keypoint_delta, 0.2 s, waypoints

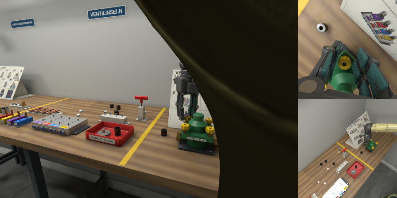R 149 213 562, -1 100 -1, 99 1 15, 36. Base. Camera 321, 0 26 96, 100 1 0

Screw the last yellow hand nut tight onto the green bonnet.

R500499501493500499505500500 B500500500
